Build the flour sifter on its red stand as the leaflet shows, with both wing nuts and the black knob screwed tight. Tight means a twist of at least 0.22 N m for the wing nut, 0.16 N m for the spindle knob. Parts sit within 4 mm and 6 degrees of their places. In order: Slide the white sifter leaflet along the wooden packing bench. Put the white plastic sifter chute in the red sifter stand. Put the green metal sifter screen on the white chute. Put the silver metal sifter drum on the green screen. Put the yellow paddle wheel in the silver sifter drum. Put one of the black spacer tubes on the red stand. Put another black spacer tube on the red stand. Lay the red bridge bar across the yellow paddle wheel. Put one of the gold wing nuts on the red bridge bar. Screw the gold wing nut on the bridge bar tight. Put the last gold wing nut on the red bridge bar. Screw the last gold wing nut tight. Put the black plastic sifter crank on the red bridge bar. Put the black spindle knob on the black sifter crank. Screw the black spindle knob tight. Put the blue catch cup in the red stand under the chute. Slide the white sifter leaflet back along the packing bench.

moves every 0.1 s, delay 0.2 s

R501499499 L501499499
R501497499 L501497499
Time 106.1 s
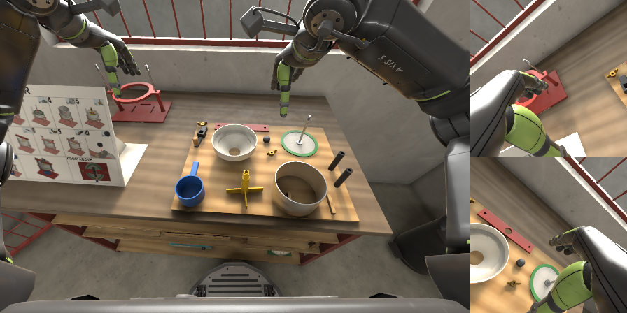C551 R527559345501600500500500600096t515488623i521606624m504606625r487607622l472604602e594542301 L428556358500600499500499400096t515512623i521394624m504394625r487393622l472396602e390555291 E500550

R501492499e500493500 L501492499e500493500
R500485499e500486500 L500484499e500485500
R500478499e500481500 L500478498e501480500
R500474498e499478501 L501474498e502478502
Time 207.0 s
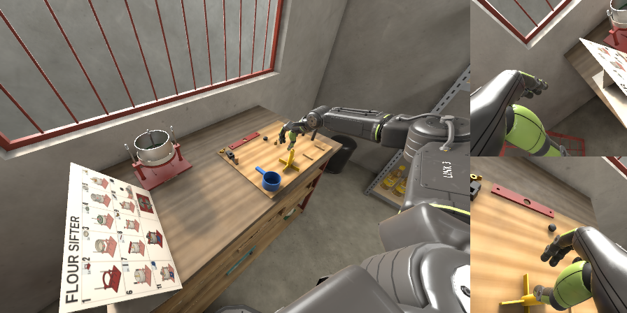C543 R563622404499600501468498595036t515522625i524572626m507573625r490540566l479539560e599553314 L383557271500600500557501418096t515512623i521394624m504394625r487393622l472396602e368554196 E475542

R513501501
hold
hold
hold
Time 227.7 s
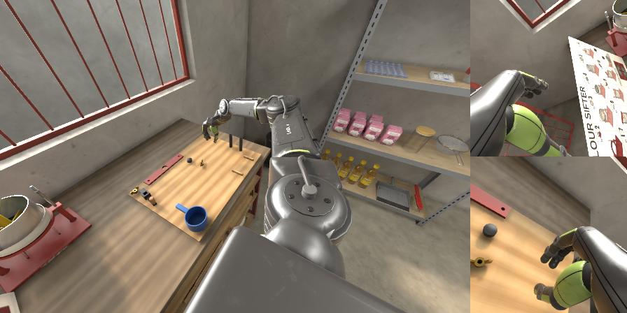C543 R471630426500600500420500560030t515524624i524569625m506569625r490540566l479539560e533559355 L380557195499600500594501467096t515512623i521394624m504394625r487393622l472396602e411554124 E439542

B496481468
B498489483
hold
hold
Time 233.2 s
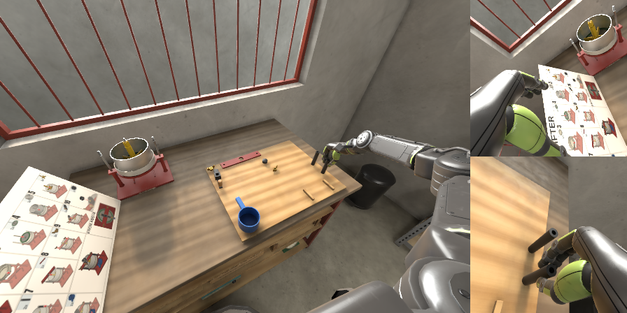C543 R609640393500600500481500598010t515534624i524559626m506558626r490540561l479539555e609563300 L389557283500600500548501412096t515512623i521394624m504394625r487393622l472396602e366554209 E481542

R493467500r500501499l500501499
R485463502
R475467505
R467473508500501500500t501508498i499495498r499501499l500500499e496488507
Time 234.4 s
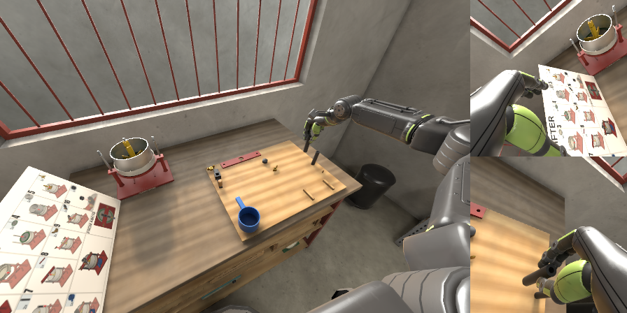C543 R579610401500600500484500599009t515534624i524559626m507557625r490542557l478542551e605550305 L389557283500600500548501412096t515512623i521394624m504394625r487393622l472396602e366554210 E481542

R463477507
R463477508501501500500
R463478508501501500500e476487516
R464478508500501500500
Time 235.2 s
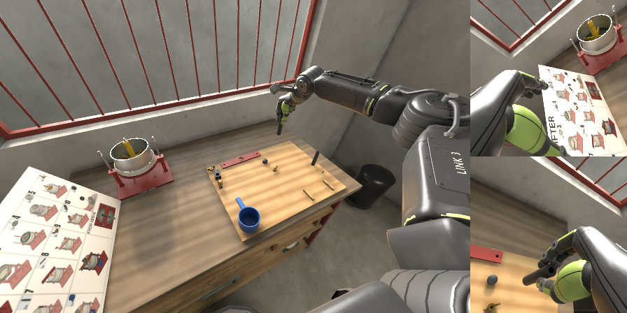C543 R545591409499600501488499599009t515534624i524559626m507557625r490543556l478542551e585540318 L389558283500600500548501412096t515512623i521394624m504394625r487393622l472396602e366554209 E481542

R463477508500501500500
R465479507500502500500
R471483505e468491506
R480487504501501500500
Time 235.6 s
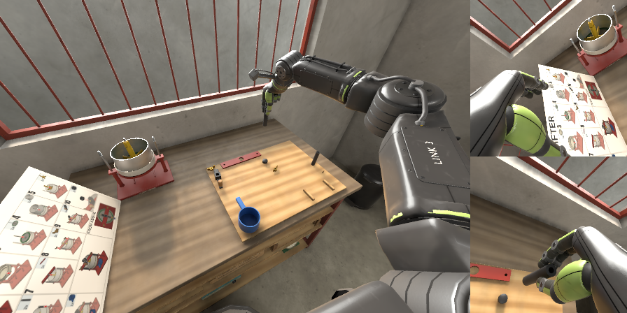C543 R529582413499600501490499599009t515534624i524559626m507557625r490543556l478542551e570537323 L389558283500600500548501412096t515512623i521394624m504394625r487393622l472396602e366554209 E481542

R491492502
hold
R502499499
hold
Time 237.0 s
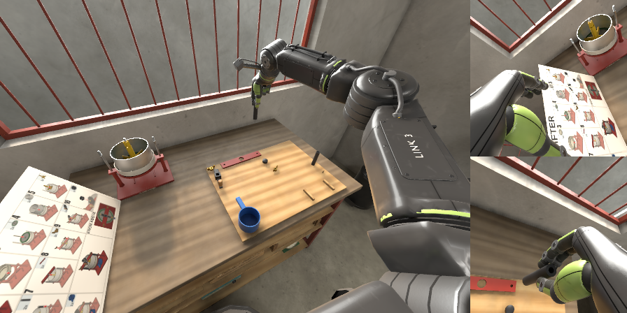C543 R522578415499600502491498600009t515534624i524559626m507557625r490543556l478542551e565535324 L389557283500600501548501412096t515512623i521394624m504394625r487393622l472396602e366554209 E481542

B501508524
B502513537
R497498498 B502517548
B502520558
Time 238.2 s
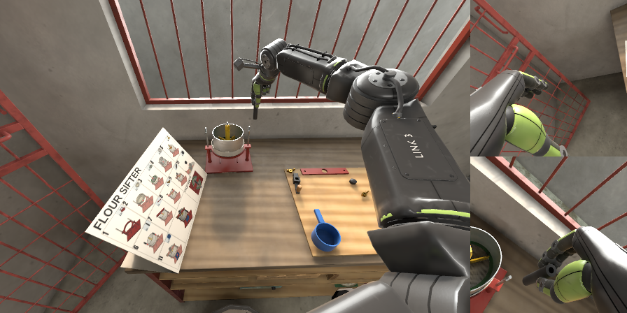C543 R522578415500600502491498600009t515534624i524559626m507557625r490543556l478542551e565535324 L389557283500600501548500412096t515512623i521394624m504394625r487393622l472396602e367553209 E481542

B502517549
B502513538
B501509526
B501505514
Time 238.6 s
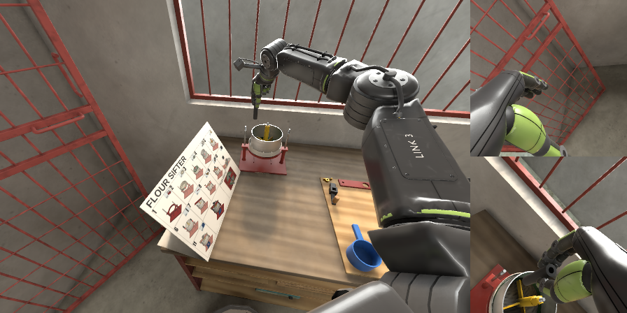C543 R523577415500600502491498600009t515534624i524559626m507557625r490543556l478542551e566535324 L389558283500600501548501412096t515512623i521394624m504394625r487393622l472396602e367554210 E481542

hold
hold
hold
hold
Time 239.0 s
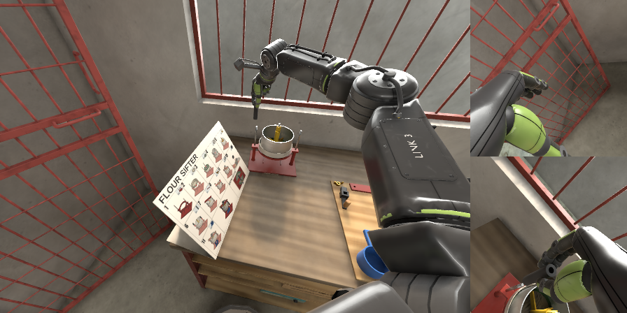C543 R523578415500600502491498600009t515534624i524559626m507557625r490543556l478542551e565535324 L389557283500600501548501412096t515512623i521394624m504394625r487393622l472396602e367554210 E481542

hold
hold
hold
hold
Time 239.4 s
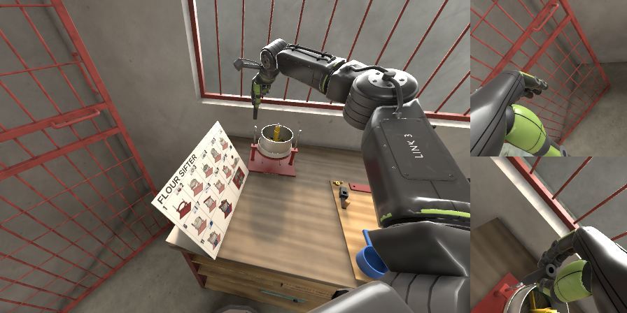C543 R522578415500600502491498600009t515534624i524559626m507557625r490543556l478542551e565535324 L389557283500600501548501412096t515512623i521394624m504394625r487393622l472396602e366554209 E481542

hold
E490500
E466500
E432500
E401500
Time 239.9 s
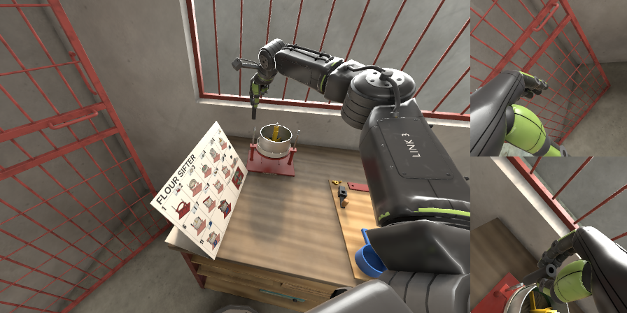C543 R514578416499600502487498599009t515534624i524559626m507557625r490543556l478542551e561535327 L387557278500600500552501415096t515512623i521394624m504394625r487393622l472396602e367554204 E479542

E381500
E377500
E391500
E421500
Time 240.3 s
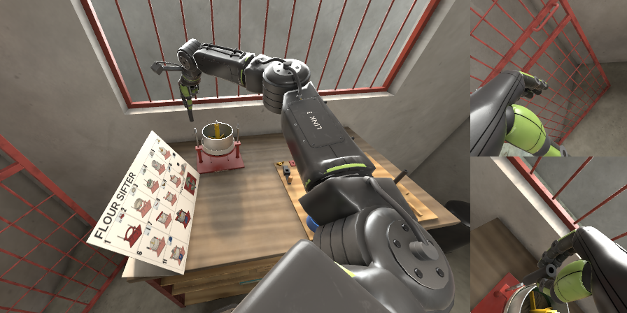C543 R430578403499600502444498583009t515534624i524559626m507557625r490543556l478542551e510535344 L376557224500600500584501446096t515512623i521394624m504394625r487393622l472396602e391554148 E453542

hold
hold
hold
hold
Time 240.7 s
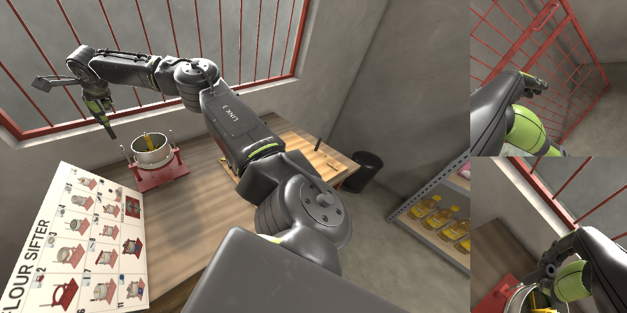C543 R385578379498600501424498565009t515534624i524559626m507557625r490543556l478542551e479535343 L381557191500600500596501471096t515512623i521394624m504394625r487393622l472396602e416554122 E437542

hold
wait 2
R504514501t502509497m499497499
R505527503
R505522503
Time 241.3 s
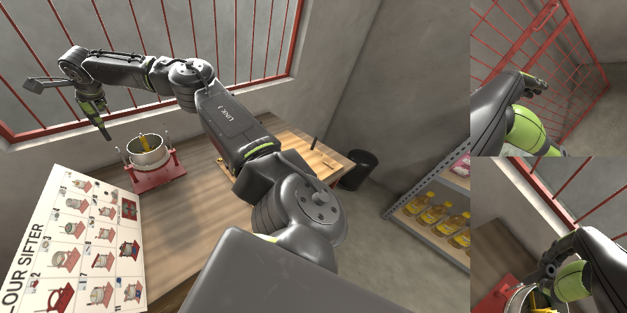C543 R384580378498600501424498565009t515534624i524559626m506557625r490543556l478542551e479536343 L381557190500600500596501471096t515512623i521394624m504394625r487393622l472396602e417554122 E437542

R503507501
hold
hold
hold
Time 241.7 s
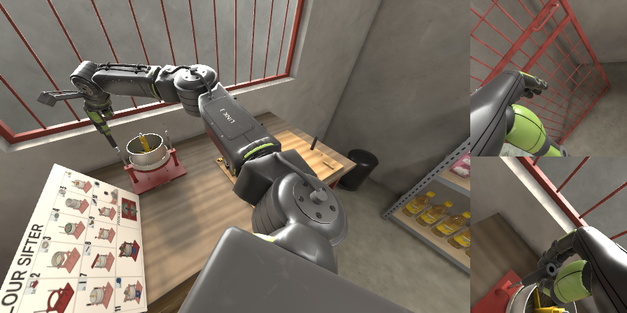C543 R385586379498600501424498565009t515534624i524559626m506557625r490543556l478542551e480538345 L381557190500600500596500471096t515512623i521394624m504394625r487393622l472396602e417554122 E437542

hold
R501501503500501502500
R501503505501501504500
Ri499493498r500500499
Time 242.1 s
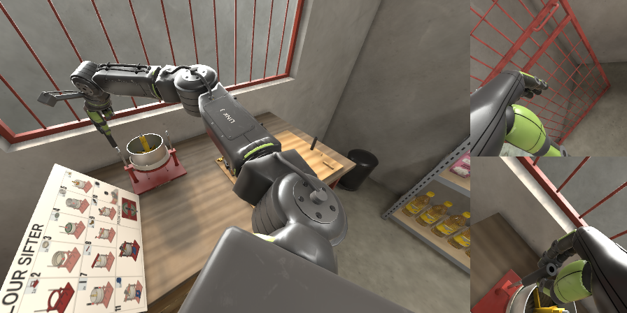C543 R385586379497600501424497565009t515534624i524559626m506557625r490543556l478542551e480539345 L381557190500600500596501471096t515512623i521394624m504394625r487393622l472396602e417554122 E437542

R502500501
hold
hold
R501500499
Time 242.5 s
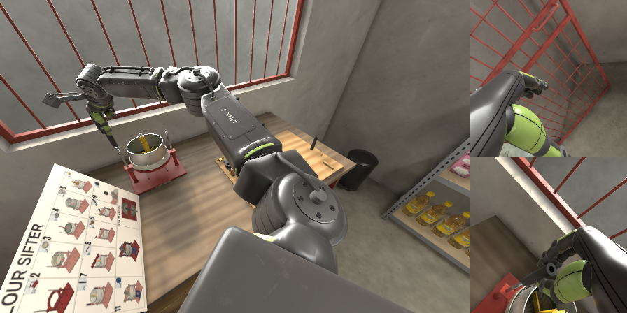C543 R385587380495600502425495565009t515534624i525559626m506557625r490543556l478542551e481539346 L381557190500600500596501471096t515512623i521394624m504394625r487393622l472396602e417554122 E437542

R502502500
hold
R502501500
R501501500
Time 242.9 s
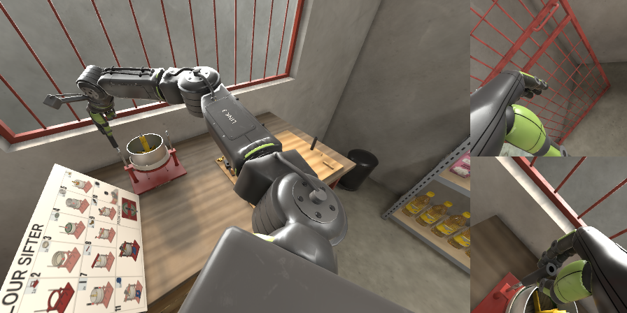C543 R385588380495600502425495565009t515534624i525559626m506557625r490543556l478542551e481539346 L381557190500600500596501471096t515512623i521394624m504394625r487393622l472396602e417554122 E437542

R501502500
R501503499
R501503499
R502502500
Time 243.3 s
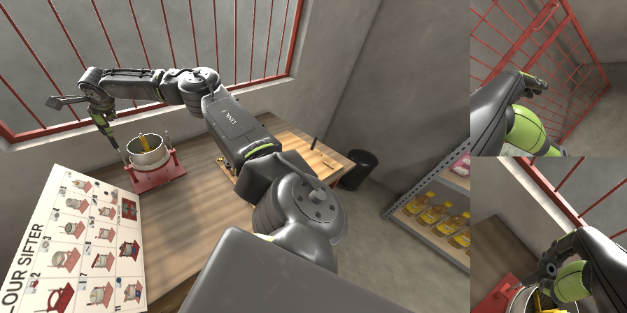C543 R385589380495600502425495565009t515534624i525559626m506557625r490543556l478542551e481540346 L381557190500600500596501471096t515512623i521394624m504394625r487393622l472396602e417554122 E437542

R502501500
hold
hold
hold
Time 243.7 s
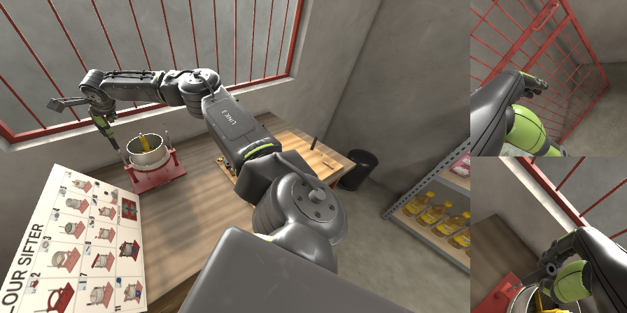C543 R385590380495600502425495565009t515534624i525559626m506557625r490543556l478542551e481540346 L381557190500600500596501471096t515512623i521394624m504394625r487393622l472396602e417554122 E437542

R501502500
R501507500
R501517499
R501526499e497509500
R502530500
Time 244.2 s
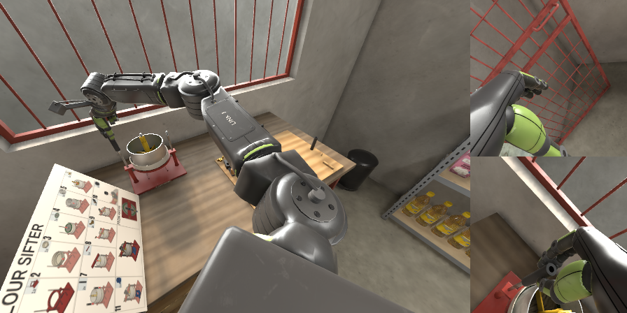C543 R385594380495600502425495565009t515534624i525559626m506557625r490543556l478542551e481542346 L381557190499600500596501471096t515512623i521394624m504394625r487393622l472396602e417554122 E437542

R501530500500500501500t501508498i498493498m501497499
R502531500
R502529499
R502521499
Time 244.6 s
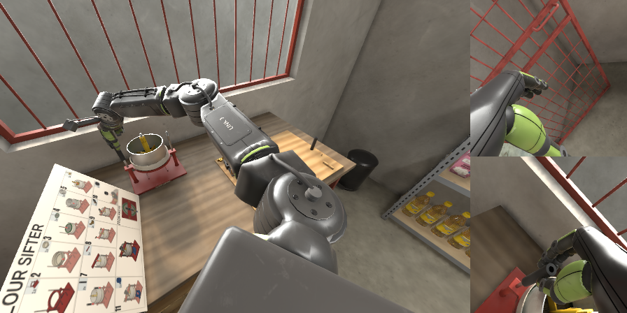C543 R385606380495600502425495566009t515534624i525558626m506557625r490543556l478542551e481546347 L381558190500600500596501471096t515512623i521394624m504394625r487393622l472396602e417554122 E437542

R501514500
R501507500
R501504499t501507498i498495498m500498499
Rt500502500i499498500m500499500
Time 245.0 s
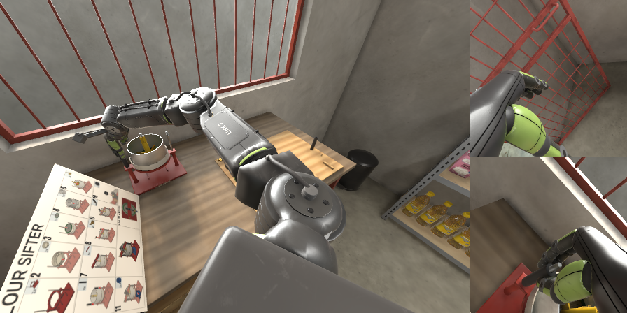C543 R385615380495600502425495566009t515534624i524558626m507557625r490543556l478542551e480551347 L381558190500600500596501471096t515512623i521394624m504394625r487393622l472396602e417554122 E437542

Rt500499500i500501500m500501500
Rt500497500i500503500m500503500
Rt500495500i500505500m500505500
Rt500491500i500510499m500511500r500498503l501498503
Rt500495500i500507499r500497504l500499503
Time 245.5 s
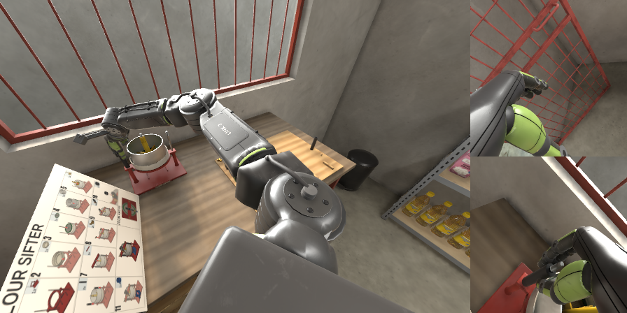C543 R385615380494600502425494565012t515532624i524560626m507558626r490543556l478542551e480552347 L381558190499600500596501471096t515512623i521394624m504394625r487393622l472396602e417554122 E437542

Rt500498500i500503500m500505500r500499505l501498505
Rr500499503l500499503
Rt500501500i500499500m500499500l500500502
Rr500500502l500500502
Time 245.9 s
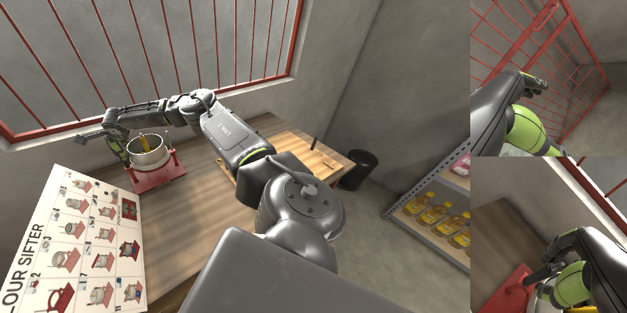C543 R385616380495600502425494565028t515525625i524568626m507568626r490541561l478540555e480552347 L381558190500600500596501471096t515512623i521394624m504394625r487393622l472396602e417554122 E437542

Rr500500502
Rr500500502
Rr500500502l501500502
Rr500500502
R501497500t500498500i500502500m500502500r500500502
R501488500
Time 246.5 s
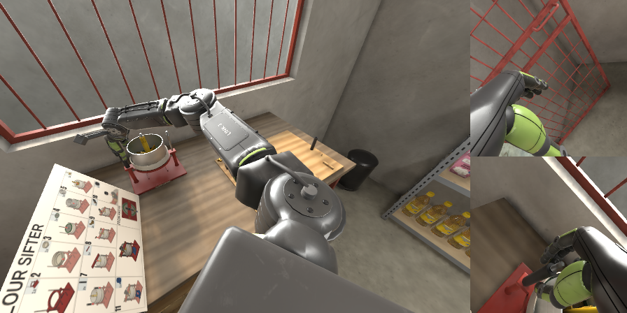C543 R385616380494600502425494566026t515526624i524567625m507568626r490540564l479539559e480552347 L381558190500600500596501471096t515512623i521394624m504394625r487393622l472396602e417554122 E437542

R502476500e500488500
R504462501e504482501
R508455503e507480502
R516458509500502500500e514480504
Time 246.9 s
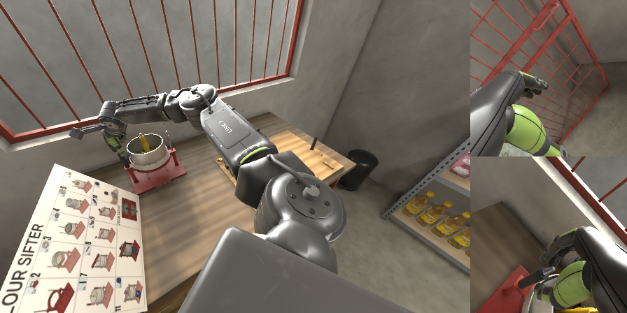C543 R386607381494600502425494566030t515524625i524569625m507570626r490540566l479540559e481547347 L381558190500600500596500471096t515512623i521394624m504394625r487393622l472396602e417554122 E437542

R526470516500504499500
R536481523499506499500
R543490527499508499500
R547495530500508499500
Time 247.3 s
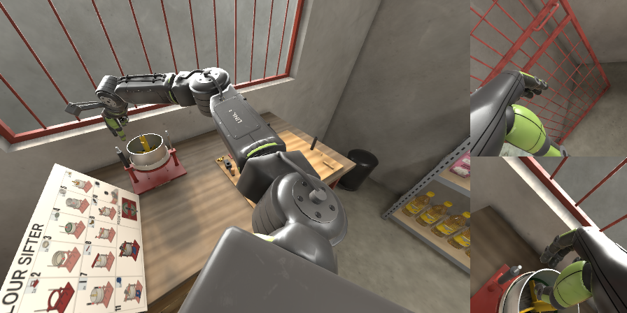C543 R395593387495600502428495569030t515524625i524569625m507570626r490540566l479540559e490540351 L381557190500600500596501471096t515512623i521394624m504394625r487393622l472396602e417554122 E437542

R547499530500508499500
R546502529499508499500e531503508
R544505527499508499500e528503506
R542508526500507499500e526505505
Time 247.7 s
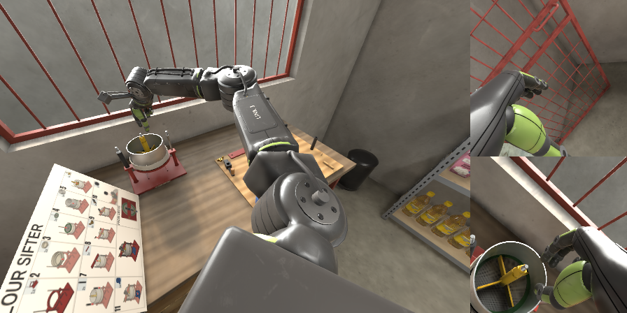C543 R413592398496600502436496577030t515524625i524569625m507570626r490540566l479540559e502541354 L381557190499600500596501471096t515512623i521394624m504394625r487393622l472396602e416554122 E437542

R540511525500507499500e526506503
R538515523499506499500e521509503
R536517522499506500500e520509502
R535520522500506500500
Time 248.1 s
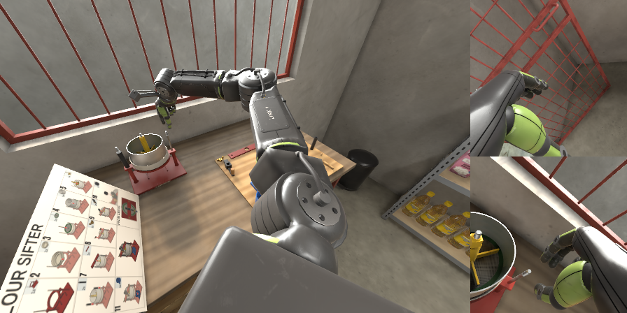C543 R431597409498600502445497583030t515524625i524569625m507570626r490540566l479540559e514543356 L381557190500600500596501471096t515512623i521394624m504394625r487393622l472396602e416554122 E437542

R534522521500506499500
R532524520500506499500
R531524519500506500500
R530523518500505500500
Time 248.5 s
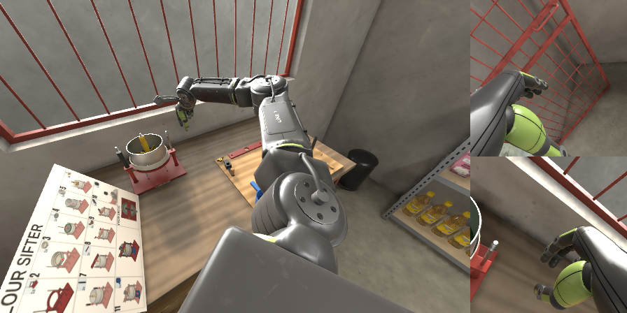C543 R445606419499600501452499588030t515524625i524569625m507570626r490540566l479540559e522547357 L381557190499600500596501471096t515512623i521394624m504394625r487393622l472396602e416554122 E437542

R530523518500505500500
R530523518500505500500
R530523518499505499500
R529523518499505499500
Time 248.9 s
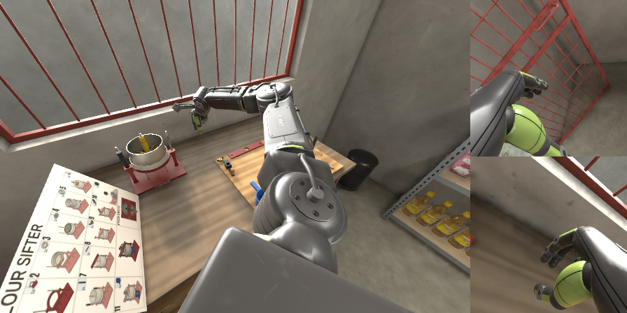C543 R460618428499600501460499592030t515524625i524569625m507570626r490540566l479540559e527552357 L381557190499600500596501471096t515512623i521394624m504394625r487393622l472396602e416554122 E437542

R528522517500505500500e499506501
R524518514501504500500
R517512510501503500500
R509506505500502500500
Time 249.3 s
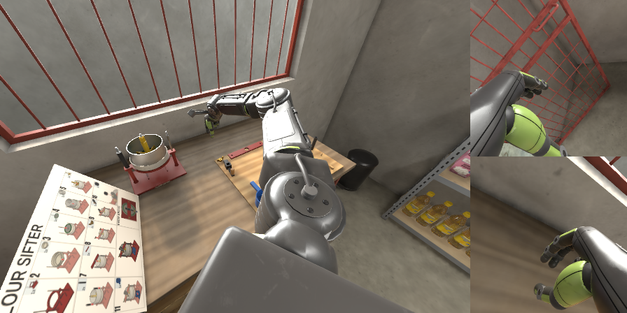C543 R472628435500600500467500594030t515524625i524569625m507570626r490540566l479540559e527556357 L381558190499600500596501471096t515512623i521394624m504394625r487393622l472396602e416554121 E437542

hold
hold
hold
hold
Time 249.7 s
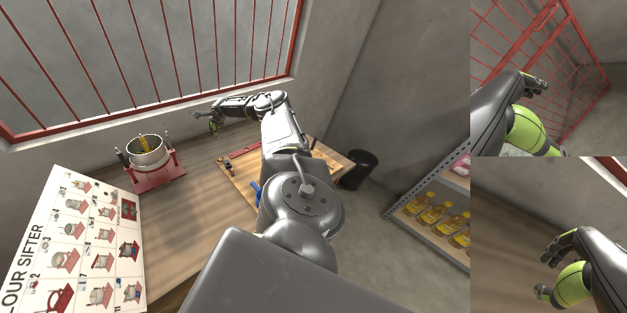C543 R474630437500600500468500595030t515524625i524569625m507570626r490540566l479540559e526557357 L381558190499600500596501471096t515512623i521394624m504394625r487393622l472396602e416554121 E437542

hold
R500498498
hold
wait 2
B500499497
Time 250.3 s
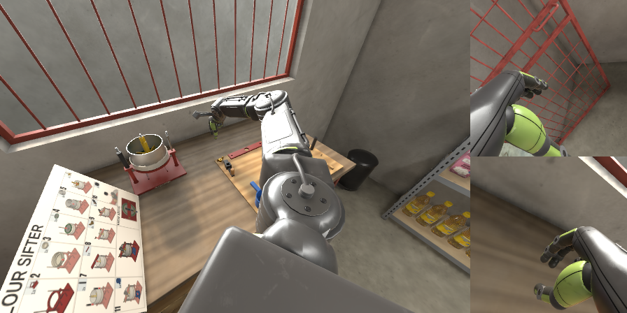C543 R474630437500600500468500595030t515524625i524569625m507570626r490540566l479540559e526557357 L381558190499600500596501471096t515512623i521394624m504394625r487393622l472396602e416554121 E437542

B499495487
B497489472
B495483458
B493478446
B492474436
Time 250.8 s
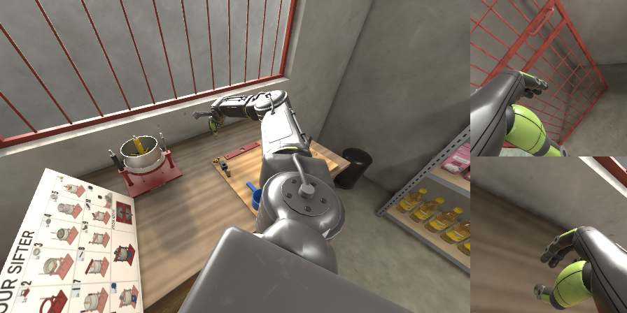C543 R474630437500600500468500595030t515524625i524569625m507570626r490540566l479540559e531557359 L381558190500600501596500471096t515512623i521394624m504394625r487393622l472396602e416554125 E437542

B492472430
B491471427
R500498498 B491471428
B491473431
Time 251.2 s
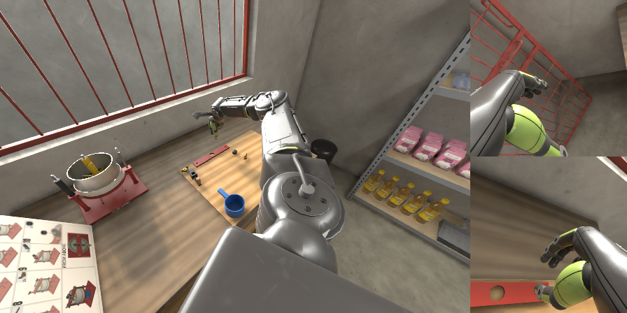C543 R474630437500600500469500595030t515524625i524569625m507570626r490540566l479540559e527557357 L381558190499600500596501471096t515512623i521394624m504394625r487393622l472396602e417554121 E437542

B492475436
B494479446
B495483458
B497488470
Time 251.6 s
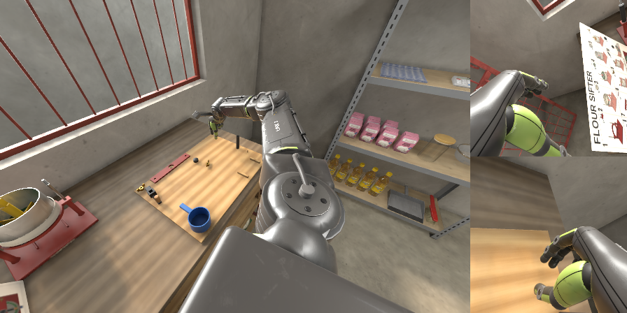C543 R474630436499600500468500595030t515524625i524569625m507570626r490540566l479540559e530556357 L381557190499600500596501471096t515512623i521394624m504394625r487393622l472396602e415554123 E437542

B499494485
hold
hold
hold
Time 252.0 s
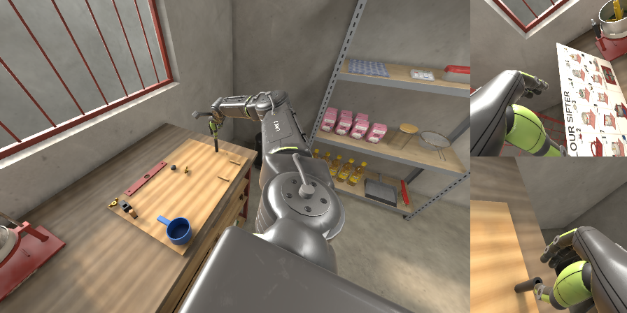C543 R473630436499600500468500595030t515524625i524569625m507570626r490540566l479540559e526556356 L381557190499600500596501471096t515512623i521394624m504394625r487393622l472396602e416554120 E437542

hold
hold
hold
hold
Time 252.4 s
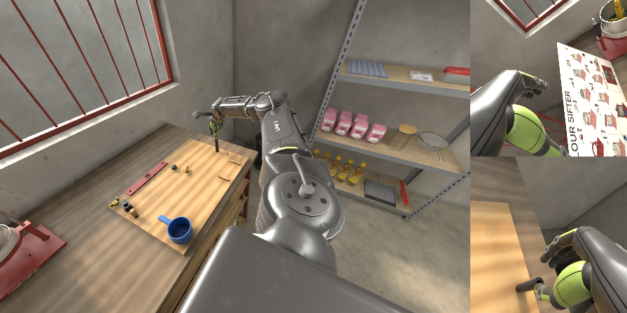C543 R474630437500600500468500595030t515524625i524569625m507570626r490540566l479540559e527557357 L381558190500600500596500471096t515512623i521394624m504394625r487393622l472396602e417554122 E437542

hold
hold
E512500
E538500
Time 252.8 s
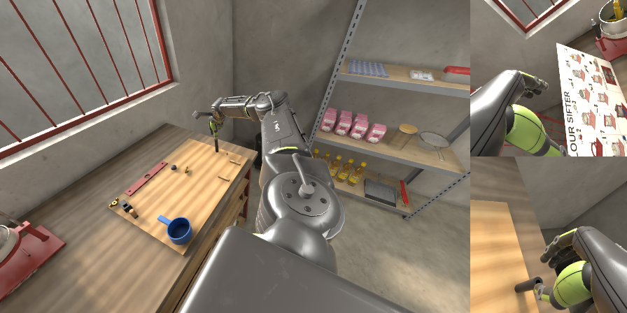C543 R474630437500600500468500595030t515524625i524569625m507570626r490540566l479540559e527557357 L381558190499600500596501471096t515512623i521394624m504394625r487393622l472396602e416554121 E437542

E572500
E600500
E614500
E608500
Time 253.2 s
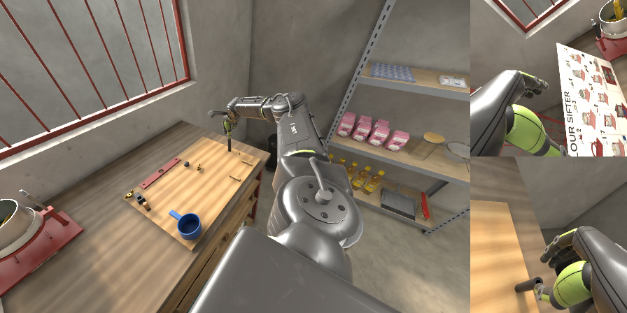C543 R512630438500600500486500599030t515524625i524569625m507570626r490540566l479540559e550557350 L376558212499600500589501454096t515512623i521394624m504394625r487393622l472396602e398554138 E447542

E583500
hold
hold
hold
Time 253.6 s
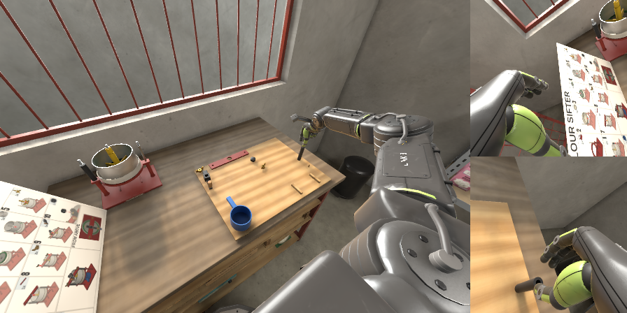C543 R594630416500600500526500597030t515524625i524569625m507570626r490540566l479540559e594557320 L380558262500600500564501423096t515512623i521394624m504394625r487393622l472396602e372554185 E470542

hold
hold
hold
hold
R501502495
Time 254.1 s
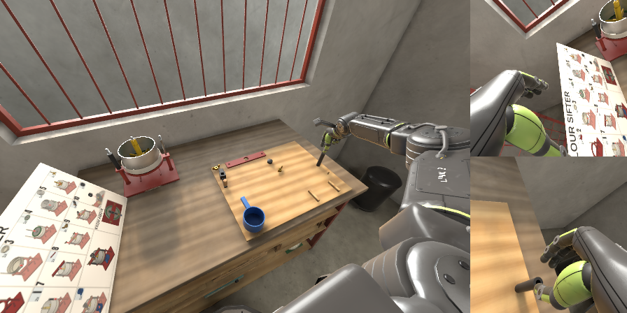C543 R608630408500600500533500594030t515524625i524569625m507570626r490540566l479540559e600557312 L383558270500600500558501418096t515512623i521394624m504394625r487393622l472396602e369554194 E475542

R501506492500501500500
R502511492
R501515495
R501516497
R499513498
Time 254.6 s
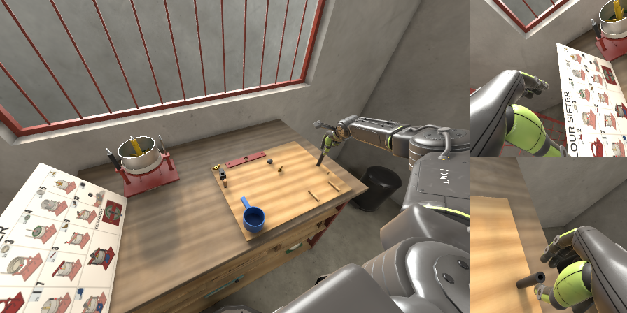C543 R608633406500600500534500594030t515524625i524569625m507570626r490540566l479540559e601557312 L383558270500600500558501418096t515512623i521394624m504394625r487393622l472396602e369554194 E475542

R499508498
R500504499
R500501499
hold
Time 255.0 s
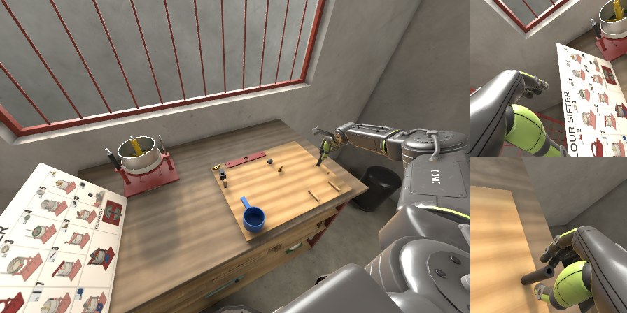C543 R608639405500600500534500594030t515524625i524569625m507570626r490540566l479540559e600559312 L383558270500600500558501418096t515512623i521394624m504394625r487393622l472396602e369554194 E475542

hold
Rt500506500i500495500m500494500
hold
Rt500506500i500494500m500494500
